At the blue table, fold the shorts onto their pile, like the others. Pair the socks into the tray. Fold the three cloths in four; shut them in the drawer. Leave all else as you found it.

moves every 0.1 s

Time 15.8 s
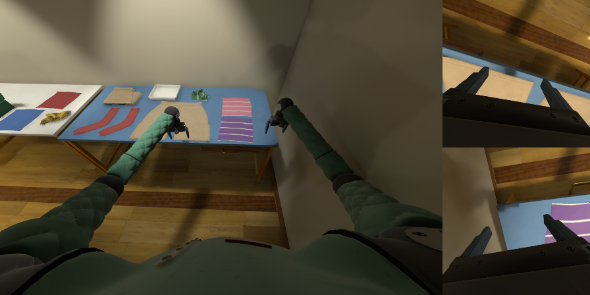C552 R590686424500600500400500494110e629642303 L424700423500600500400500494110e381646303

R499498499 L499498499
L499498499 B501501499
B502505498
B505509496
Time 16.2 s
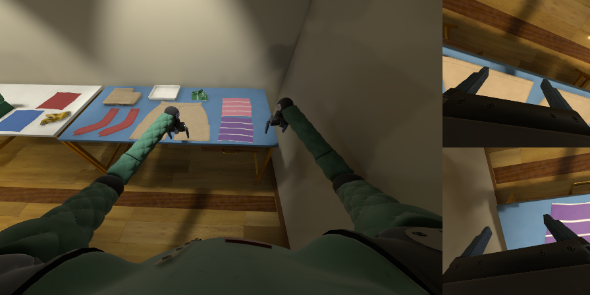C552 R590686424500600500400500494110e629642303 L424699423500600500400500494110e380646303

B508514493
B510519491
B512524489
L499499499 B515528487
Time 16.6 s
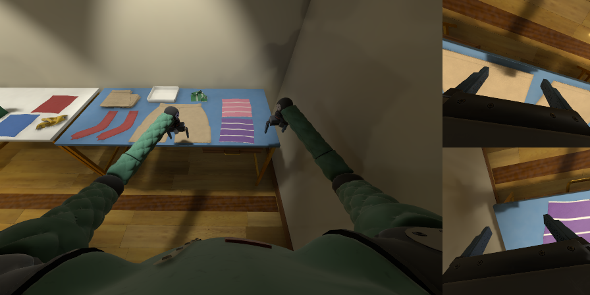C552 R589686424500600500400500494110e630642304 L424700423500600500400500494110e381646302

B518532484
B520536482
B522540481
B523543480
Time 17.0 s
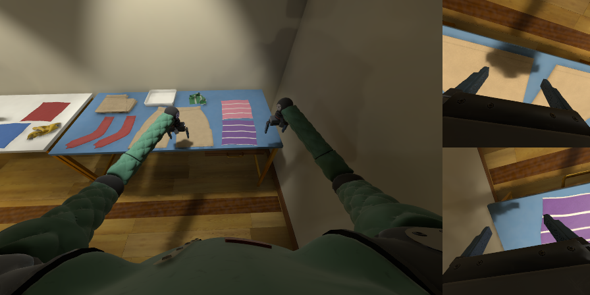C552 R590686424500600500400500494110e630642303 L424700423500600500400500494110e382646302

B525547478
B527550476
B528551475
B530554474
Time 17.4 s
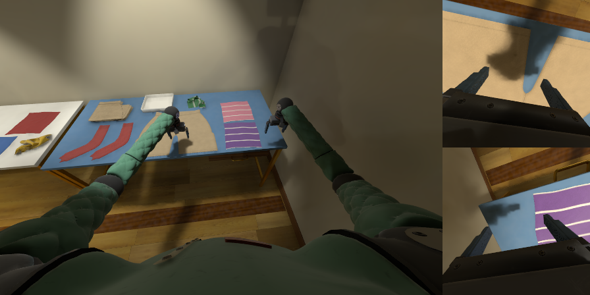C552 R590686424500600500400500494110e631642304 L424700423500600500400500494110e383646301

B532557473
B531556473
B533559471
B534560471
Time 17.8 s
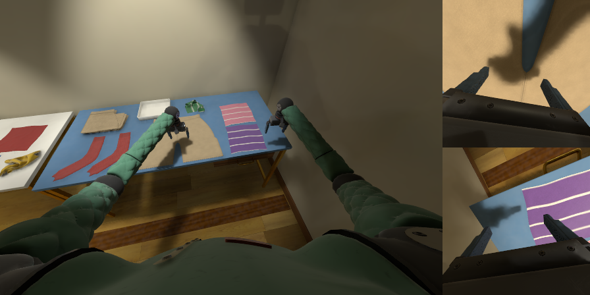C552 R590686424500600500400500494110e631642303 L424699423500600500400500494110e383646301

B533560471
B533561471
B533559471
B533559471
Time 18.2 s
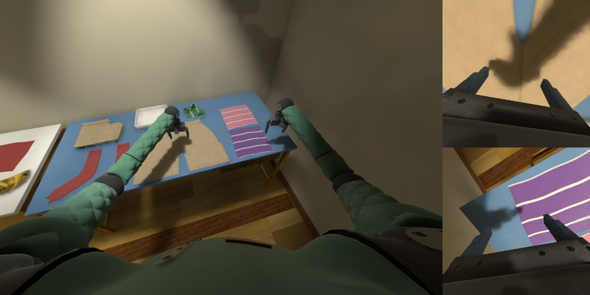C552 R591686424500600500400500494110e632642303 L425700423500600500400500494110e384646301

B533559472
B532558472
B531556473
B529552475
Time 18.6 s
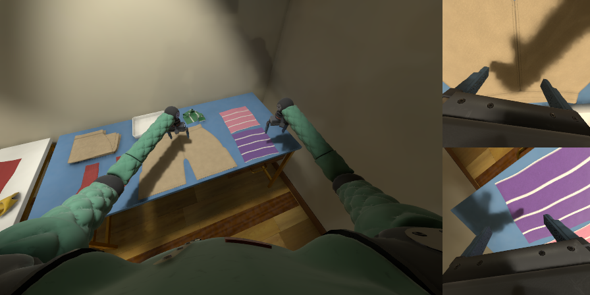C552 R591686424500600500400500494110e632642303 L425700423500600500400500494110e384646301

B528550476
B526548477
B524544479
B523542480
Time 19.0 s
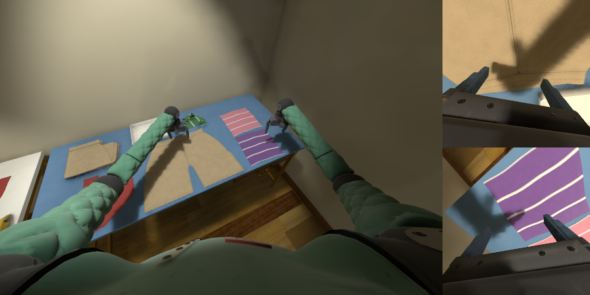C552 R590686424500600500400500494110e632642303 L425699423500600500400500494110e383646301

B520537482
B518534484
B516530485
B514525488
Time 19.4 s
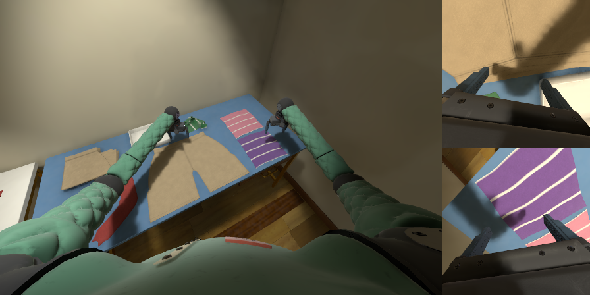C552 R591686423500600500400500494110e631642303 L425700423500600500400500494110e383646302

B511521490
B509516492
B506512494
B504507497
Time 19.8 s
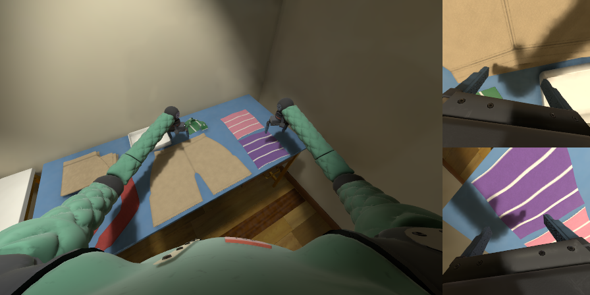C552 R591686423500600500400500494110e630642302 L425700423500600500400500494110e382646302

hold
hold
hold
hold
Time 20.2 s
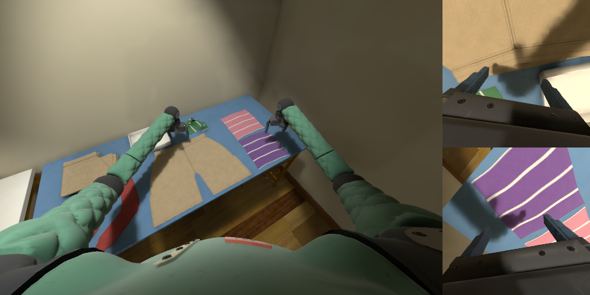C552 R590686424500600500400500494110e629642303 L424699423500600500400500494110e381646303

hold
hold
hold
hold
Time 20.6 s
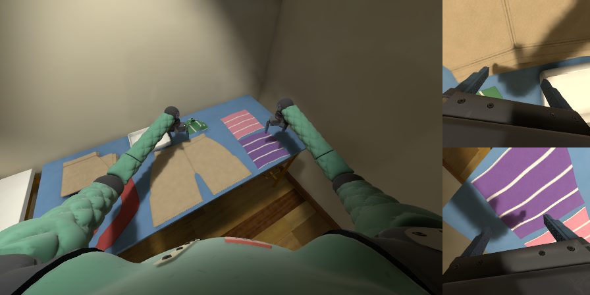C552 R590686424500600500400500494110e629642303 L424700423500600500400500494110e381646303

hold
R491498492 L498498497500499500500
R481498484500499500495 L496498495500498500494
R470499476500498500500 L494498493500498500500
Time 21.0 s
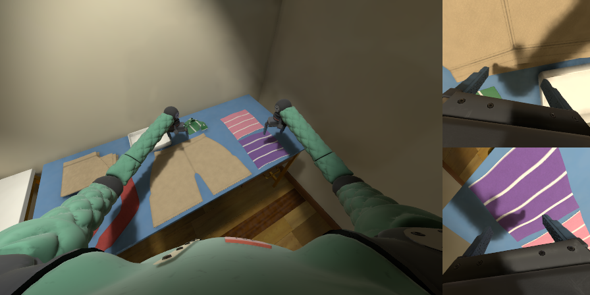C552 R585686419500600500400500493105e629644301 L423699422500600500400500492110e380646302

R462499471500497500496 L493498491500497500490
R459499469500497500500 L493498491500497500500
R459499468500497500497 L492497491500497500496
R460499468500497500500 L492497492500496500500
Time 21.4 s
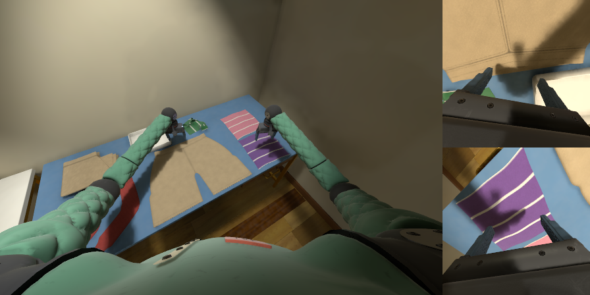C552 R568686407500600500401500488098e627649296 L421699419499600500401499487096e378647300

R460500468500498500497 L493498492500496500496
R460499469500498500500 L493497492500497500500
R460499468499497500496 L493497491500497500496
R459499468499497500500 L493498491500496499500
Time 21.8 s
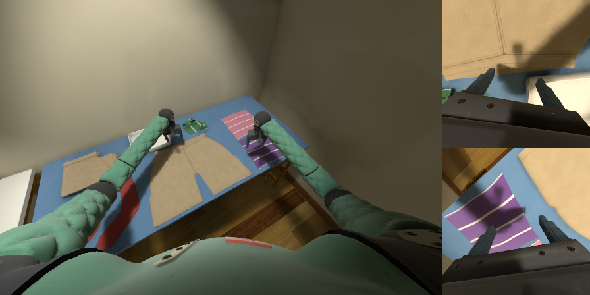C552 R553686395500600500401500485091e623655292 L418698416499600500402499483088e376648296

R458500468500497500497 L493498491500496500496
R459499468500497500500 L493497491500497500500
R460499468500497500496e484509499 L493497491500497500496
R459500467500498501500e493500507 L492498491500497500500
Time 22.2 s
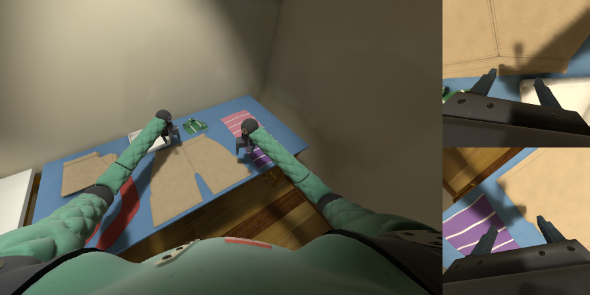C552 R535686382501600500402501481084e617660289 L415698413500600500403500478080e373649293

R460500468500498501497e495498510 L493498492500496500496
R461499469499497500500e495495515 L493498493500496500500
R461499469499497500496e489499512 L493498493501497500496
R461499469500497501500e483504507 L492498493501497500500
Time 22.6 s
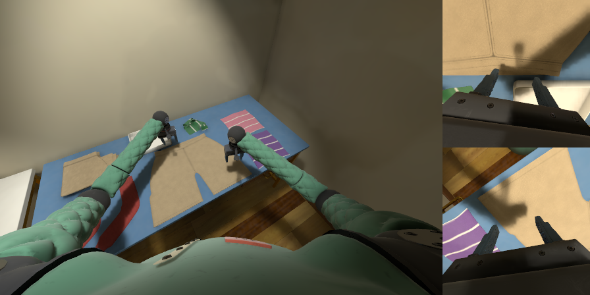C552 R515687366500600500403500477077e615659293 L412698410500600500404500472072e371649290

R460500467500497501497e486500513 L492499492500497500497
R460499467500497500500e484500514 L492498493500497500500
R461499468500498500497e480501514 L492499494500497500496
R460500468499498501500e477503512 L492500494500497500500
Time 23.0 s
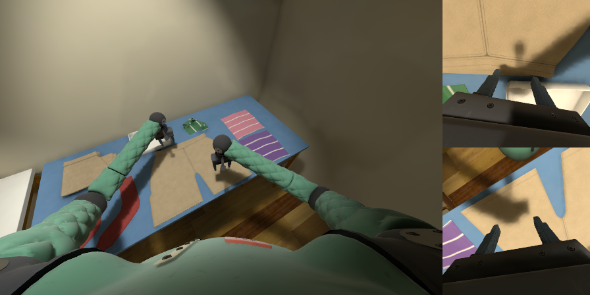C552 R498687353500600500404501473071e609660297 L408698407500600500405500468065e369650287

R461499469500497501496e480496520 L492500494500497500497
R461499469500497500500e477499517 L491500495500497500500
R462499469500497500497e473501515 L491500496500497500497
R460500467e471502513 L491500495
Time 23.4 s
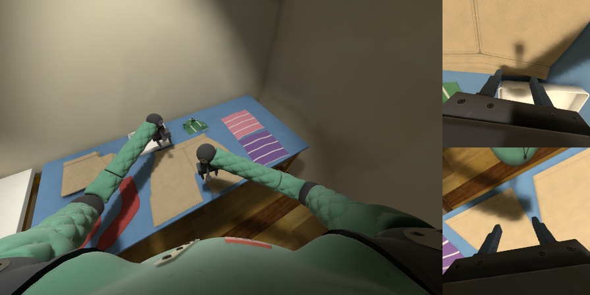C552 R481687339501600501405501469064e600660303 L404699405500600500407501463059e367650284

R460499468500498501496e472495520 L492500495500498501497
R461500469500497501500e470497517 L492500496500497501500
R461502469499497500497e465505508 L492501497500498500497
R461504469499497500500 L491501497500498500500
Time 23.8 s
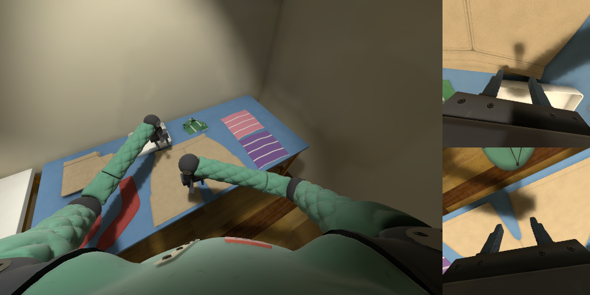C552 R463688327501600500406500465057e587660308 L400700404500600500408500461053e366650282

R460506469500496501496 L491501496500498500497
R460509470500496501500 L491501496500498500500
R460511472500497500496 L491501497500498500497
R460511472500497500500 L491500497500497500500
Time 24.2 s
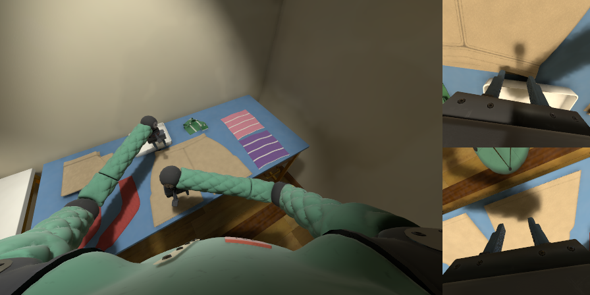C552 R448692316500600500408500461049e570665306 L396701403500600500409500458047e365650281

R461512471500496500497e461505495 L491501497500497500497
R461511472500496501500e462503495 L492501497
R460511472500497501496e461503493 L492500497500498500500
R461511472500497501500 L491500497
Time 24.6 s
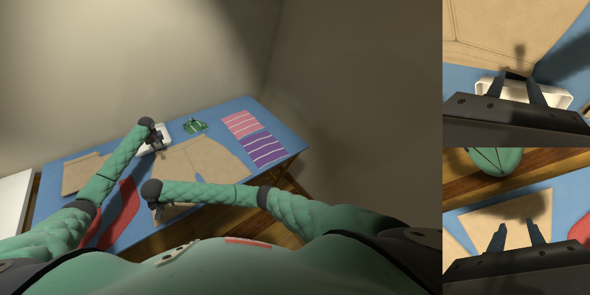C552 R428699302500600500410500456042e554667302 L392702402501600500411500454044e364650279

R461511472500497500500 L491501497500498501496
R468508477500497500500 L494501497501498501500
R478505483 L496500497501498500500
R490502491500499501500 L499499498500499500500
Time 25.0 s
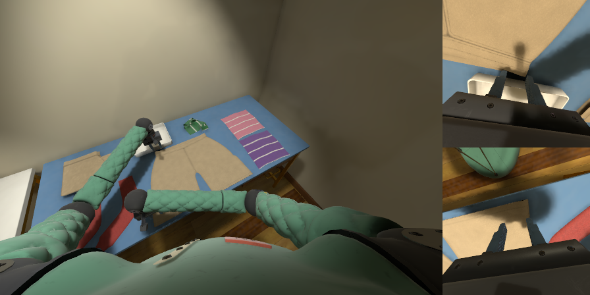C552 R416703294501600500412500453042e541668298 L389703402500600501412500452040e363650278

R498500497500499501497 L501498499
hold
hold
hold
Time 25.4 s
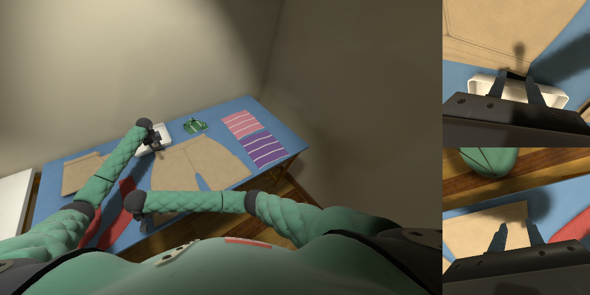C552 R416703294500600500412500452039e540668298 L389703402500600500412500452040e363650278

hold
hold
hold
R502498498 L502496499
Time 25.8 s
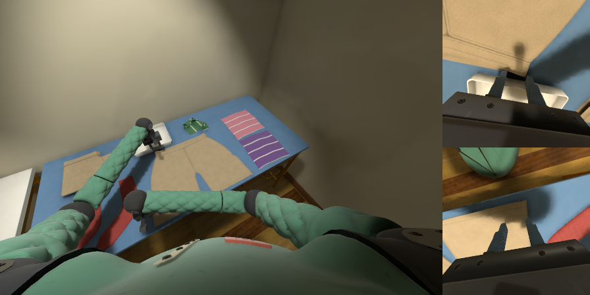C552 R416703294500600500412500452039e540668298 L389703402500600500412500452040e363650278

R502497498 L502496498
hold
hold
hold
R501503499 L501503499
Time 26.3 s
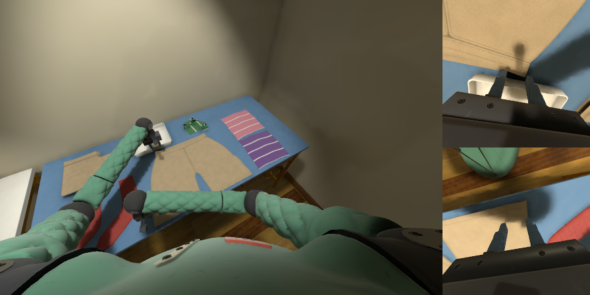C552 R416702294500600500412500452039e540668298 L389702401500600500412500452040e363650278

R502509498 L501508499
R502514497 L501513498
R501517496 L500516497
R501520496e500501498 L500519497
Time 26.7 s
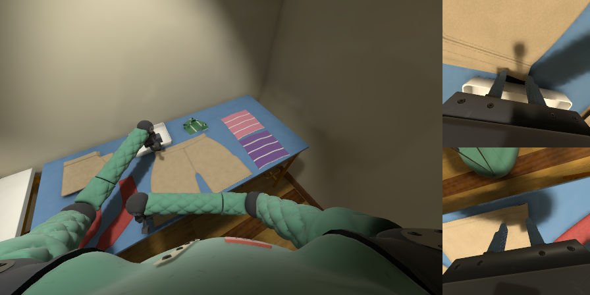C552 R416708293500600500412500452039e541670296 L389709401500600500412500452040e364651277

R502520497e500500499 L501518497
R501516498e499500499 L501515498
R501510498 L500510499
R501504498 L500505499
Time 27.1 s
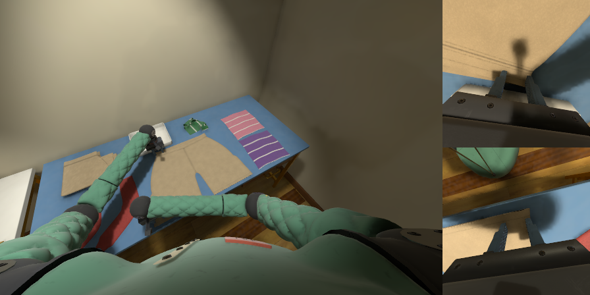C552 R416715292500600500412500452039e542670295 L389715400500600500412500452040e366653276

L501500499
R501499499
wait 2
R501500499 L501500499
R501501499 L501501499
R501501499 L501501499
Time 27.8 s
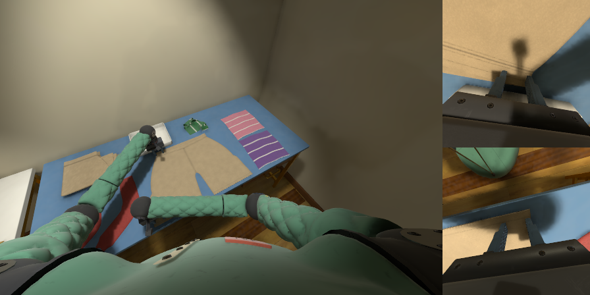C552 R416716292500600500412500452039e542670295 L389716401500600500412500452040e366653276

hold
hold
R501502499 L501503499
R501504499 L501504499
hold
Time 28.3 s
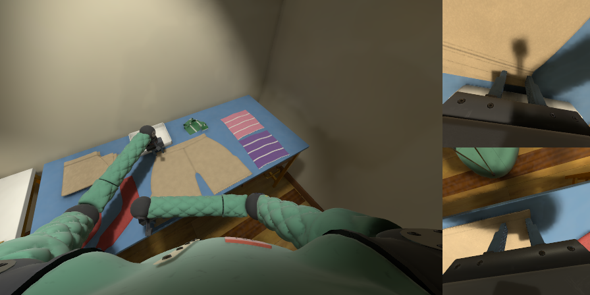C552 R416717293500600500412500452039e542670295 L389716401500600500412500452040e366653277

hold
R502502500500501500494 L502503500500500500493
R503501501500501500490 L503502500500500500490
R504501501500500500490 L504502500500500500490
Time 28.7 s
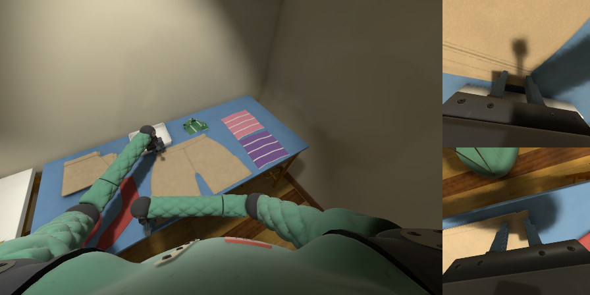C552 R416717293500600500412500452029e542670296 L389716402500600500412500452031e366653277

R505501501500500500490 L504502500500500500490
R505501501 L505502501
R504501500500500500494 L504502501500500500493
R504501500 L505502500
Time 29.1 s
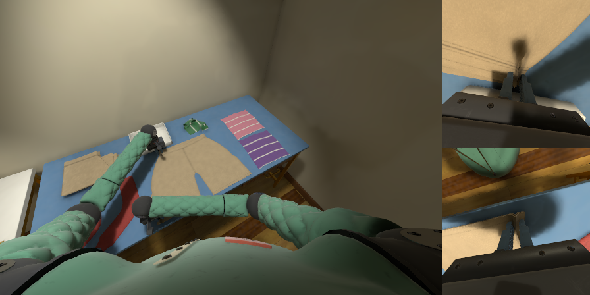C552 R418716294500600501412501452013e543670296 L390716402500600500412500452015e367653278

R505501501500500500495 L504502500500500500494
R505501501 L504502501
R505501501500500500495 L504502501
R504501501 L505502501
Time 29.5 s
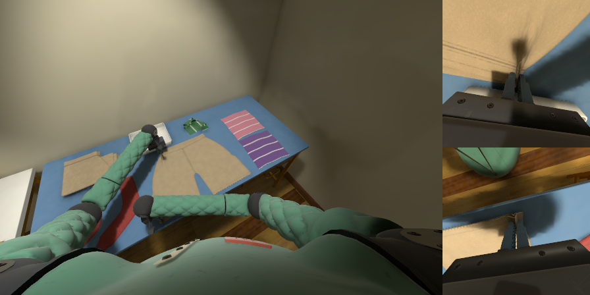C552 R419716294500600501412500452004e545670296 L392716403500600500412500452008e367653279

R504501501 L505502501
hold
R503501500
hold
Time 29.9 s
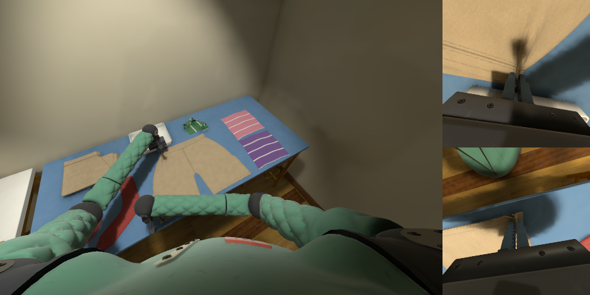C552 R420716295500600501412500452004e545670296 L392716403500600500412500452008e368653279

hold
hold
R505493501500500501500 L504497500500500501500
R508484503 L506491501501500501500
R513473506501500502500 L510483504502500502495
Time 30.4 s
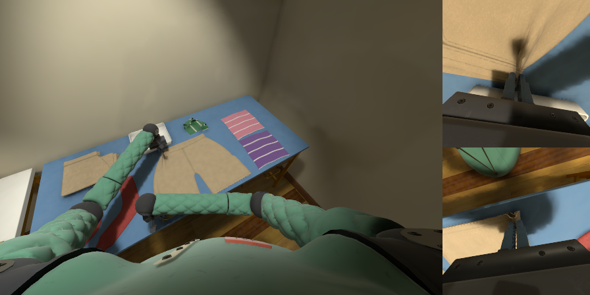C552 R422712295499600501412500452004e548670296 L394714403499600501412500452008e368653279

R518465508502500504500e516494514 L513475506502500504500
R523463510503500505500 L519470509503500506500
R525466512504500504500 L520472509503499506500
R525468512504500504500 L513481506
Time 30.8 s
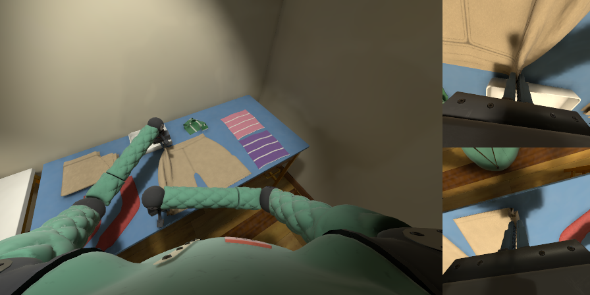C552 R431697300492600506412496452004e557668301 L401703407492600504413495452006e369652283

R525469513503500505500 L505491502501500501500
R525469513503500505500 L503496501501500501500
R526469513503500505500e528490514 L506492502501500502500
R527469514504499505500 L514483507502500505500e506495516
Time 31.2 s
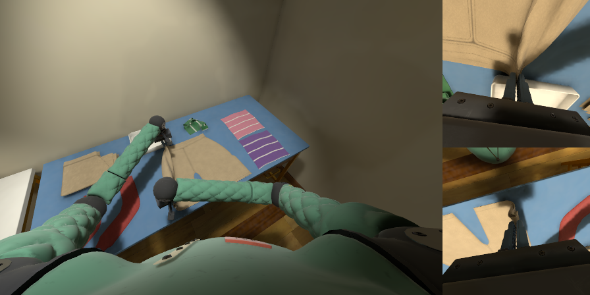C552 R442684306485598510413492451004e569665306 L403700408489599506413493451006e370652284

R528469515504499505500 L522475511503500507500
R528471514504499505500 L526471514504499508500
R529473514504499505500 L526474512503499508500
R529473515504500506500 L521478510503499506500
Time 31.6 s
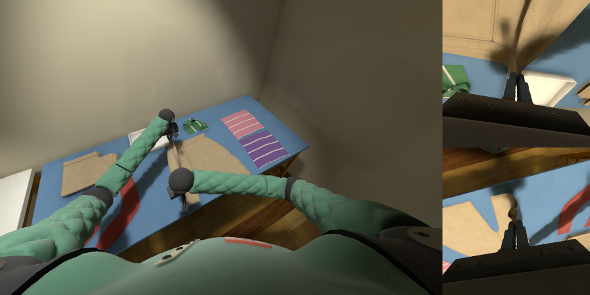C552 R454672313477596516415488449004e583661309 L413690414478597510414486450006e374650292

R529473515504500506500 L515485507502499504500
R530473515504499506500 L507492503
R530473515504499506500e539482506 L503496501501500501500
R531475515504499506500 L507494503502500503500
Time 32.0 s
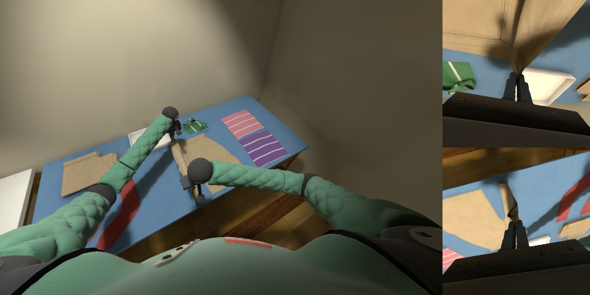C552 R466661320468592521416484448004e598655311 L415687415475596512415485449006e376649295

R532477516504499505500 L515490507502500505500
R534483518502499505500 L526489512501499506500
R536491518499499504500 L532492517501498507500
R536503518497499503500 L533501517500498507500
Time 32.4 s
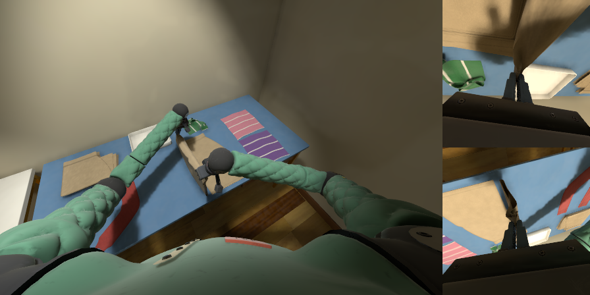C552 R480655328462590522418479446004e617648309 L426684421467594512418478448006e383648302

R535513517495499501500 L528507514499499506500
R532519516493499500500 L516506508
R530521515493499500500e534482489
R529521515493499500500
